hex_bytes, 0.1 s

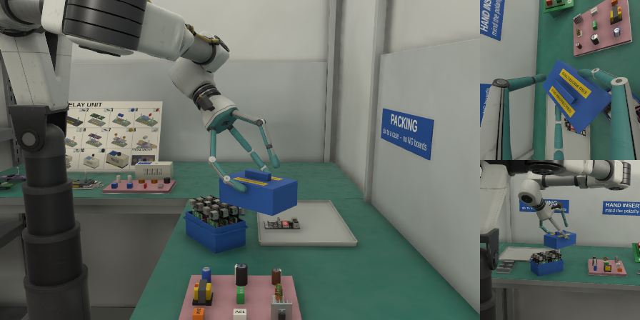R 47 198 809, 55 70 -46, -54 72 45, 83, tips 0 -40 199, 47 23 200, -47 22 200. Camera 1162, 0 20 98, 100 0 0

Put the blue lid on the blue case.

85A89A72482586E8679C3800800800800800800800800800
